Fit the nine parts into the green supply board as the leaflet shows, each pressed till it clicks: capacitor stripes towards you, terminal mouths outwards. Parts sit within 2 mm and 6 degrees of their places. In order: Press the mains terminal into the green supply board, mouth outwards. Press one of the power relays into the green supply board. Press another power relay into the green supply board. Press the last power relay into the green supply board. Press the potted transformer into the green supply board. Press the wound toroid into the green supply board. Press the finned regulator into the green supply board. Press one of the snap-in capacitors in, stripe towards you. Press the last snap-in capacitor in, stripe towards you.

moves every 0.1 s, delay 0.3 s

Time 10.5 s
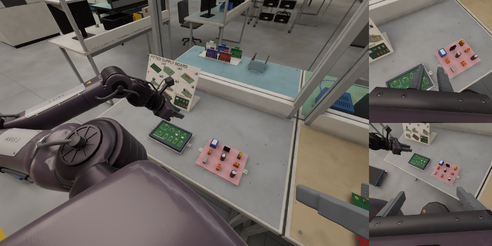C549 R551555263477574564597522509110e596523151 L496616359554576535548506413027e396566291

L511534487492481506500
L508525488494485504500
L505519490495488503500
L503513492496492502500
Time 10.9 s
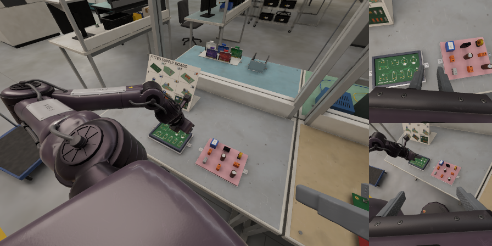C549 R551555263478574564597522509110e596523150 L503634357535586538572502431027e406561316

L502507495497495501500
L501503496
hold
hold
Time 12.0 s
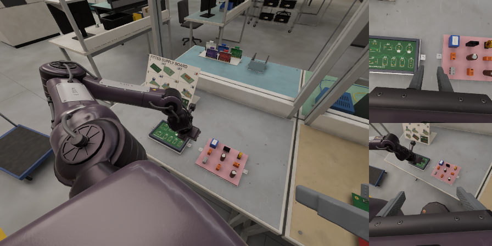C549 R551555263477574564597522509110e596523150 L506644352522591536585500447027e420556332

hold
L506505496500504500517
L513512492500511500500
L518518489500522500500
L522522486499532501500
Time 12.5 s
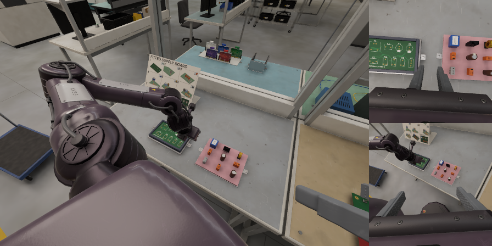C549 R551555263477574564597522509110e596523150 L506644352522591536585500447027e419557331

L523523485499538501500
L522522485499540500500
L519521486499541501500
L516519487500541501500e523503512
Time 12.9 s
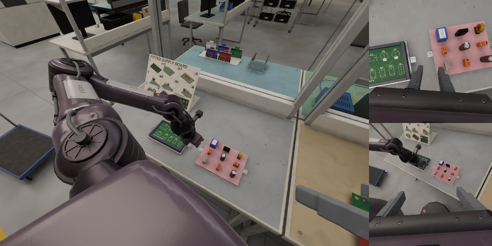C549 R551555263477574564597522509110e596523150 L514652348531591527564501423039e424556335

L514518488500540501500e524506512
L510518489500538501500
L507515491500533500500
L504512493500527500500
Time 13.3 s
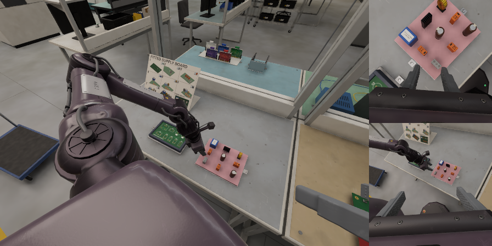C549 R551555263477574564597522509110e596523150 L523662343539592503508500400044e433556341

L502509496500519501500
L500507497501511501500
L499505498501505500500
L499503499
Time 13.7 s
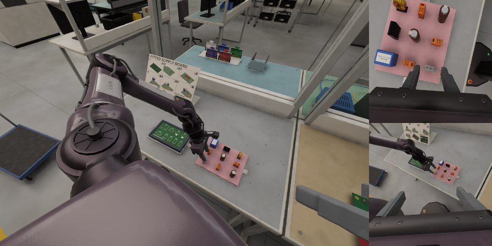C549 R550555263477574564597522509110e596523150 L526669339535592484458500409044e443558345

hold
hold
hold
L500508499
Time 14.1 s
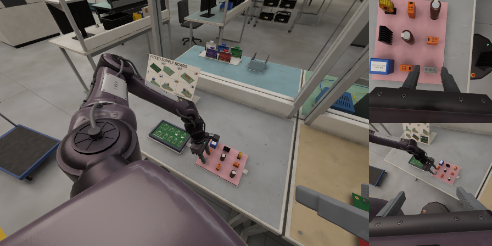C549 R550555263477574564597522509110e596523150 L526672339532593481449500414044e446559346

L500517499
L500519499
L500516499
L500509498
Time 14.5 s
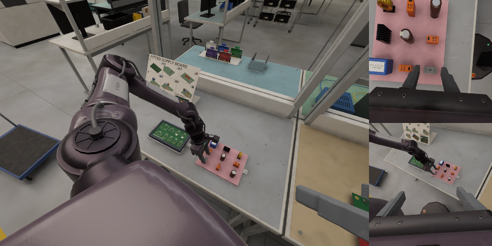C549 R550555263477574564597522509110e596523150 L526675339532593481449500414044e447559346

L500503499
L499500499500500500500
hold
hold
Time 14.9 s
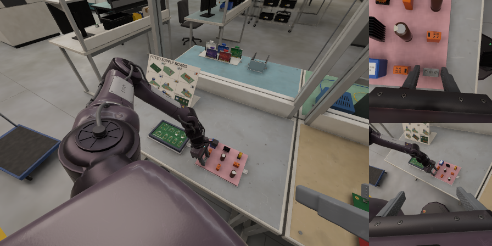C549 R550555263477574564597522509110e596523150 L527681338532593481449500414044e451562347

hold
L500499499500500500460
L500499499500500500460
L499499499500500500460
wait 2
L500499499500500500468
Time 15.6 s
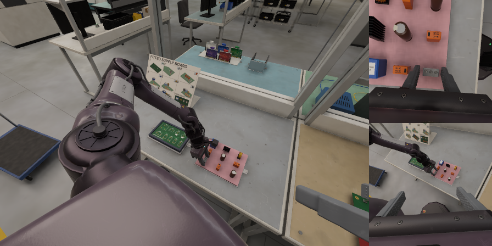C549 R550555263477574564597522509110e596523150 L527681338532593481449500414044e451562347

hold
hold
L500495498
L499486498
L499479500500497500500
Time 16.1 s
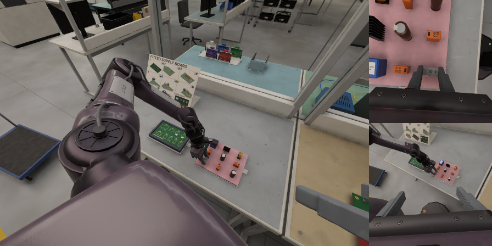C549 R550555263477574564597522509110e596523150 L527681339532593481449500414031e451562347

L498476502500491500500
L495479504500480500500
L492485509500469500500
L489492511500462500500
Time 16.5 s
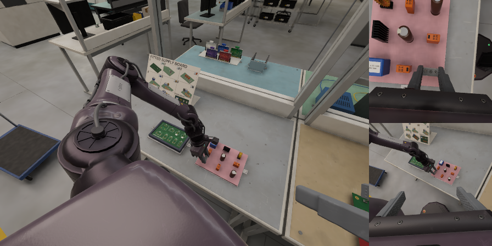C549 R550555263477574564597522509110e596523150 L526675339532593481450500413031e448560346

L488494513501459500500
L486496513501459500500
L485497514500460500500
L483498514500460500500
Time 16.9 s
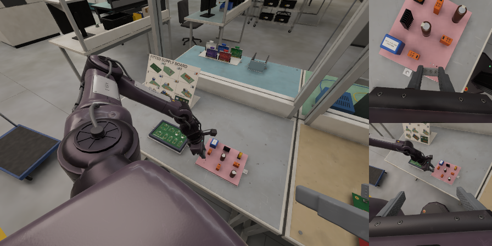C549 R550555263477574564597522509110e596523150 L523669343537593497491500400031e438558343

L483498514500460500500e502498502
L481498514500459500500e506499503
L481498515501459500500e509501505
L480500513500460500500e513502506
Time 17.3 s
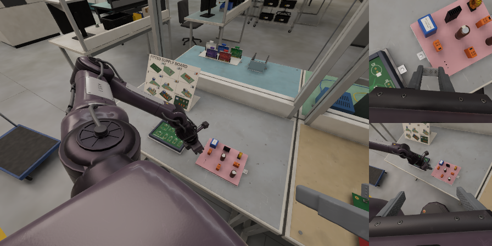C549 R551555263477574564597522509110e596523150 L517668349532593519551500414031e433558341

L480500513500460500500
L480500512500459501500
L480501511500459501500
L481501510500459500500
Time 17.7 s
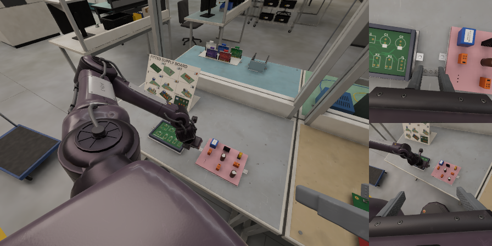C549 R551555263477574564597522509110e596523150 L508668356515593534592500460031e436558342

L482502508500459500500
L483503507500459501500e525506507
L484504506500459501500e525505506
L487505504500463500500e520504504
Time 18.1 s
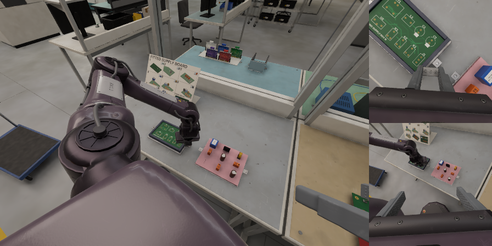C549 R550555263477574564597522509110e596523150 L500668361493593536598499521031e443560345

L490507503500469500500e515507502
L492509501500478500500e511508501
L496510499500489500500e509506501
L499507499500496500500
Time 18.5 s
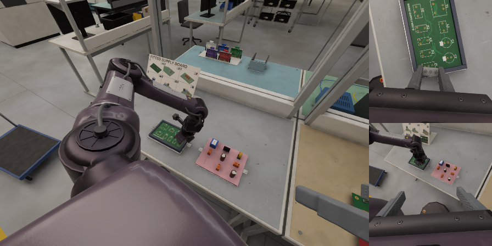C549 R550555263477574564597522509110e596523150 L493670365473593526569500573031e452562347

L500504499
hold
hold
L499499499
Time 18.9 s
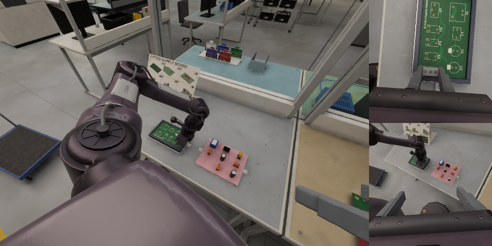C549 R550555263477574564597522509110e596523150 L491674365468593519551500586031e456565347

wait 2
L500502499
L500505499
L500504499
hold
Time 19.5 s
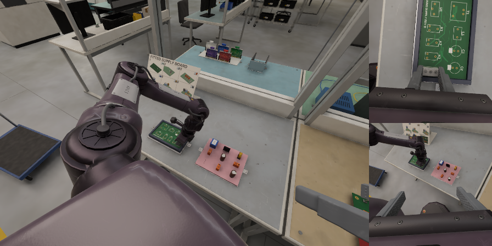C549 R550555263477574564597522509110e596523150 L491675365468593519551500586031e456565347

hold
L499499499
L499499498
L499499497
L500499498
L501500499
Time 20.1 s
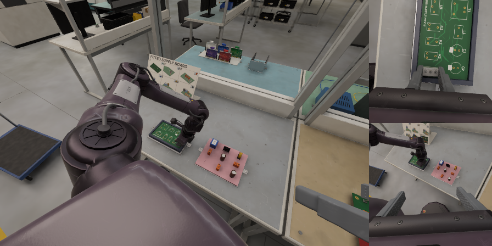C549 R550555263477574564597522509110e596523150 L491677365468593519551500586031e456566347

L501502499
L500503499
L499502499
hold
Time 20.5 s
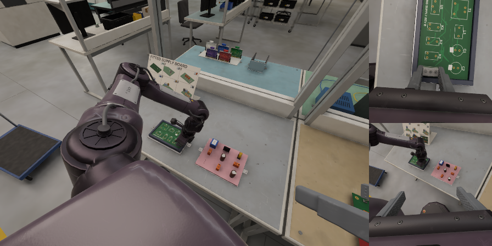C549 R550555263477574564597522509110e596523150 L491677365468593519551500586031e457566347

hold
hold
L499504499
L499506499
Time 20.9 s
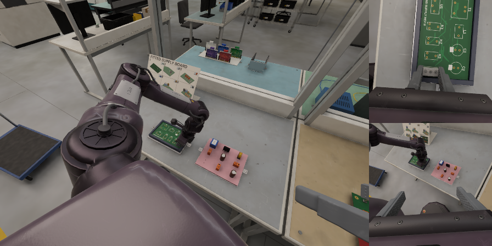C549 R550555263477574564597522509110e596523150 L491678366468593519551500586031e457566348

L499509499
L499510499
L499510499
hold
L499508499
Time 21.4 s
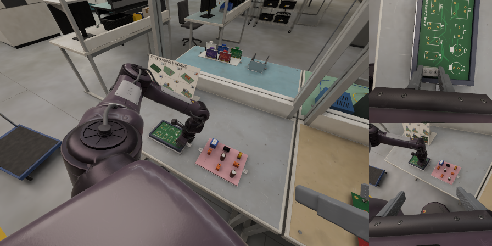C549 R551555263477574564597522509110e596523151 L492678366467592520551500586031e458567349

L499506499
L499504499
L499503499
hold
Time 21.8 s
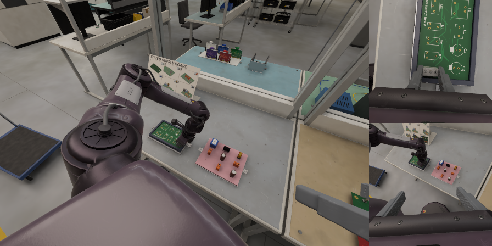C549 R551555263477574564597522509110e596523151 L492678366467592520551500586031e458567348

hold
L499503499500500500510
L499503499500500500506
hold
L499501500
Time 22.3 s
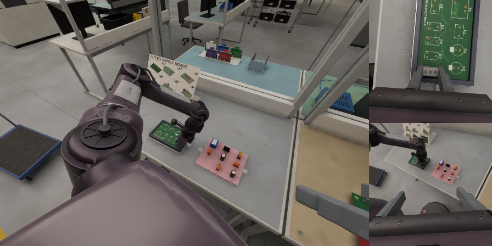C549 R551555263477574564597522509110e596523150 L491678366468593520551500586031e457566348

L499494499
L499484499
L502477498500503499500
L506474497500508500500
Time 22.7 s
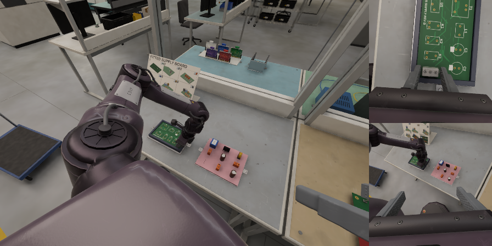C549 R550555263477574564597522509110e596523150 L491679365467593519551500586041e457567347

L515478495500519500500
R500500499 L526485493500531500500
L535491490501539501500e511497502
L541495487501541501500e515497503
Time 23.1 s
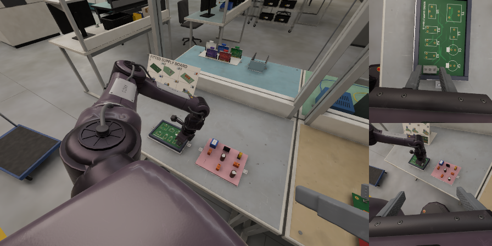C549 R550555263477574564597522509110e596523150 L493670365469593521556500583037e454563347

L544498486501541500500e515498502
L545500486501541500500
L542501486501540500500
L538503486500538499500
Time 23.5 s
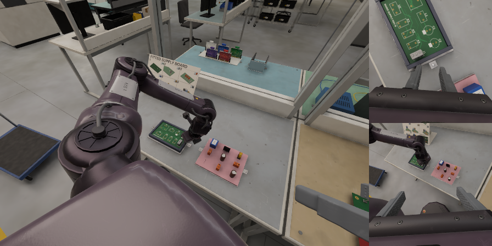C549 R550555263477574564597522509110e596523150 L507666361484592535591500541037e457561348

L530505488500534499500
L523507491501528499500
L516508494500521499500
L509509496500513500500
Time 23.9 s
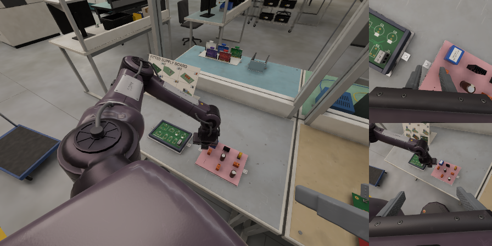C549 R550555263477574564597522509110e595523150 L526667355507592538598500481037e460561349

L503507498500506500500
L500504498
L499502499
L499501499500500499500
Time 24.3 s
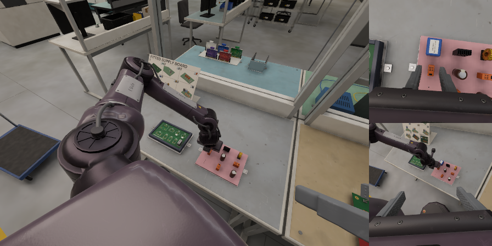C549 R550555263477574564597522509110e596523150 L533670353519592535588500452037e461562349

hold
hold
hold
L500508499e510501500
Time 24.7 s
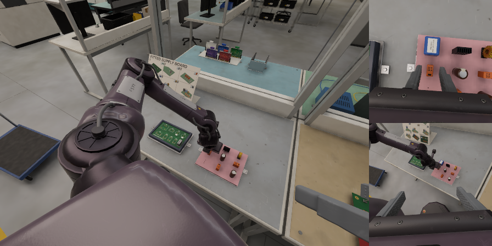C549 R550555263477574564597522509110e596523150 L534672352520592534586500449037e461563348

L500517499e512505500
L500519499
L499516499
L499509499
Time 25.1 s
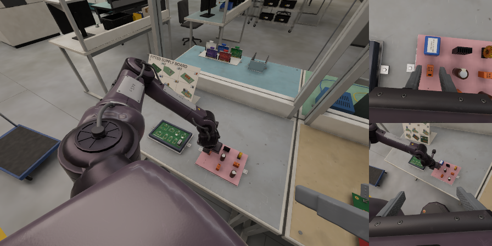C549 R550555263477574564597522509110e596523150 L534673352520592534586500449037e462563349

L499503499
hold
hold
hold
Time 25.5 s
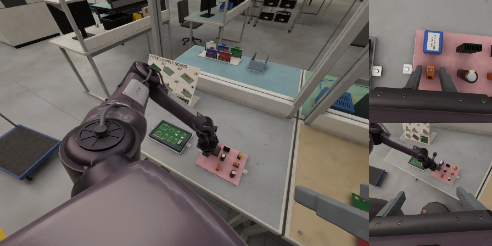C549 R550555263477574564597522509110e596523150 L534681352520592534586500449037e464566348

L500499499500500500463
hold
hold
hold
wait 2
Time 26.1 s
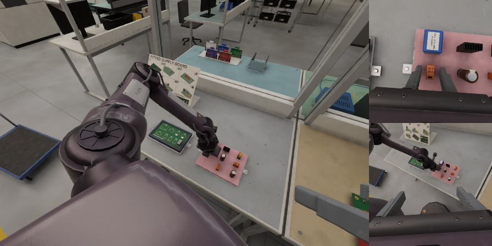C549 R550555263477574564597522509110e596523150 L534681352520592534586500449037e465566348

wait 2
L499498499
L499490499
L499481500
L496475501
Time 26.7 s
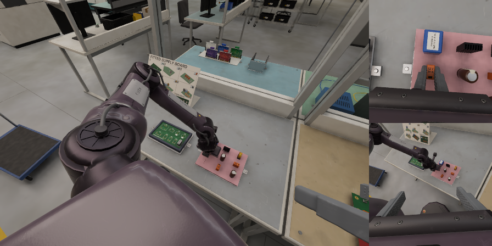C549 R550555263477574564597522509110e596523150 L534681352520592534586500449015e465566348

L492473502
L481478506
L469484512
L461490516
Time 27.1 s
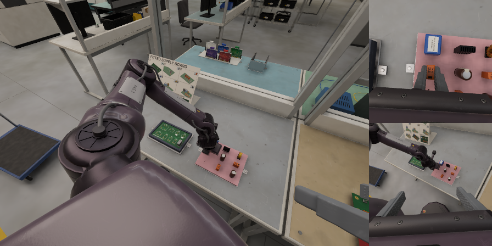C549 R550555263477574564597522509110e595523150 L533674353521592534586500449015e460563348

L455494517
L449495519
L444495522
L444496522
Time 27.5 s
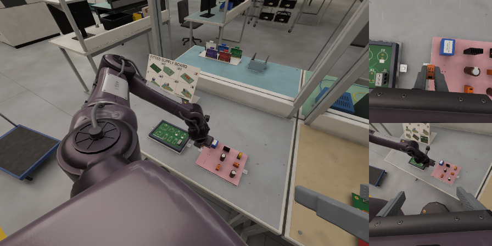C549 R550555263477574564597522509110e595523150 L521666358520592534586500449015e444559346

L445496522e460495468
L449497520
L454498517
L458503516
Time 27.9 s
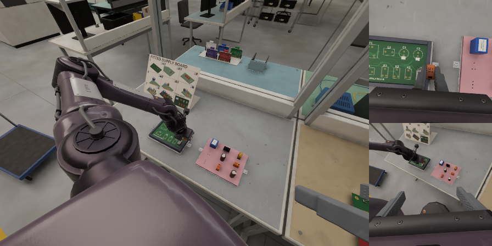C549 R550555263477574564597522509110e596523150 L498665367520592534586500449015e423555334

L465508514
L477515508
L489521503
L497519501
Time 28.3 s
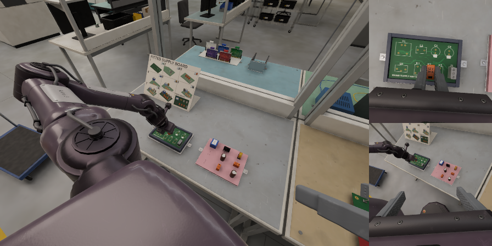C549 R551555263477574564597522509110e596523150 L477665376521592534586500449015e411553323

L499513499
L500507498501500500500
hold
L500500498
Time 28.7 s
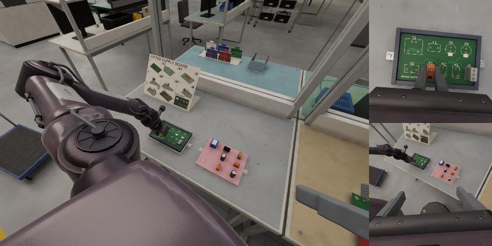C549 R551555263477574564597522509110e596523150 L471673379520592534586500449015e414553326

hold
L500499499
hold
L500499499
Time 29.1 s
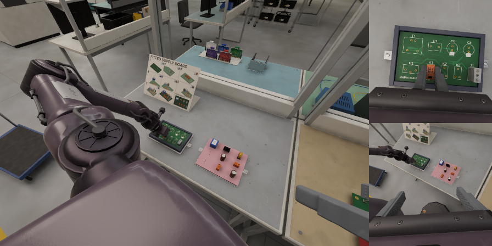C549 R551555263477574564597522509110e596523150 L470675379520592535586500449015e415554327

L500502499
L500504498
L501502499
L500500499
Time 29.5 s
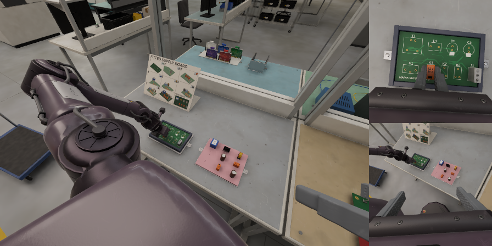C549 R551555263477574564597522509110e596523150 L470675379520592534586500449015e415554327

L499500499
L498500498
hold
L499500497
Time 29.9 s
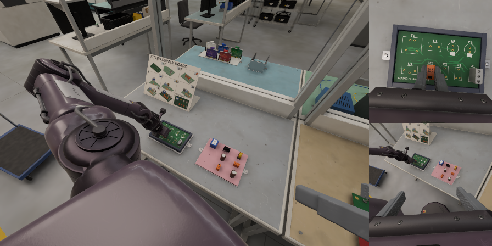C549 R551555263477574564597522509110e596523150 L471677379520592535586500449015e416554328

L501499498
L502499498
L501501499
L500503499e506500506
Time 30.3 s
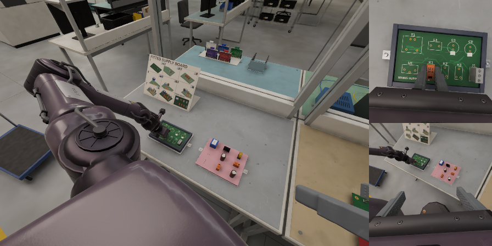C549 R551555263477574564597522509110e596523150 L470677379520592535586500449015e416554328

L500502499e505499506
hold
hold
hold
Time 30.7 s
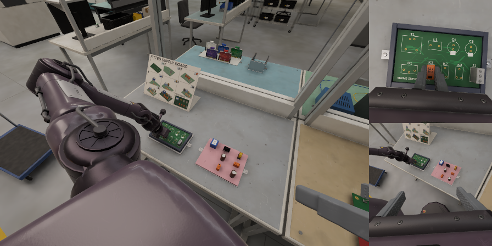C549 R551555263477574564597522509110e596523150 L471678379520592535586500449015e417554329

L500504499
L500506499
L500508499
L500510499
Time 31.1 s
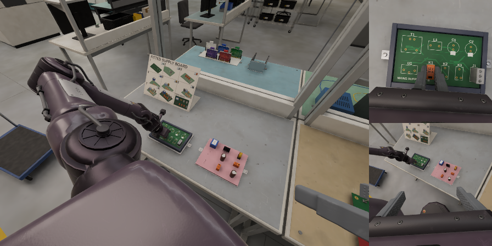C549 R551556263477574564597522509110e596523150 L471678379520592535586500449015e417554330

L500510499
hold
L500508499
L500505499
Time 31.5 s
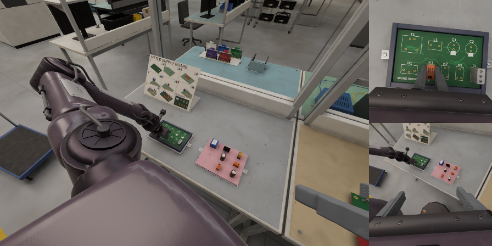C549 R551556264477574564597522509110e596523152 L471678380520591535586501449015e418554332

L500504499
L500502499
hold
hold
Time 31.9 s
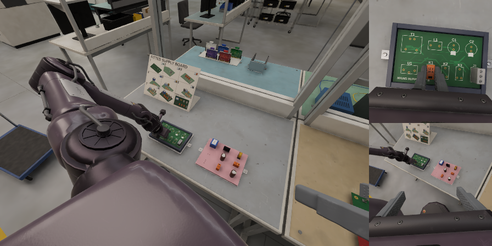C549 R551556263477574564597522509110e596523151 L471678379520591535586500449015e418554331

L500502499499501500526
hold
hold
hold
hold
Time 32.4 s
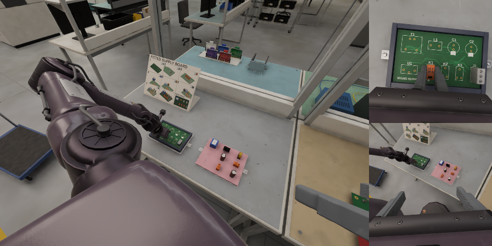C549 R551556263477574564597522509110e596523151 L471678379521591535586500449015e418554330

hold
L499493498
L500485498
Re500500501 L501479498e492492492
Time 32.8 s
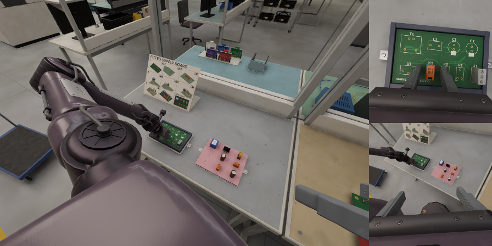C549 R551556263477574564597522509110e596523150 L471679379521592534586500449041e418554330

L504475496500502500500
L512478491500508501500
L524483485500516500500
L532490478500523500500
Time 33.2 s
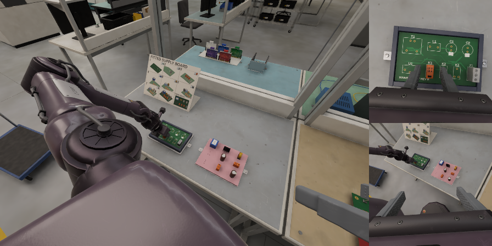C549 R551555263477574564597522509110e596523150 L471673379521592534586500448041e415552327

L537495474500526500500
L543498471500526500500
L547499467500527500500
L550499464499528500500
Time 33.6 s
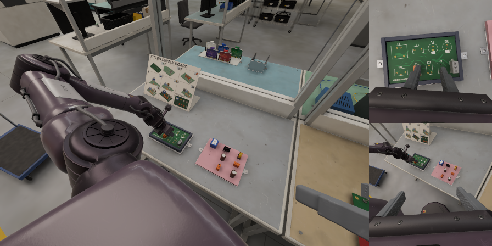C549 R551555263477574564597522509110e596523150 L480666373527592529572500430041e413550326

L551499464499527500500
L551499464500527500500
L550499464500528500500
L548499465500527500500e538512522
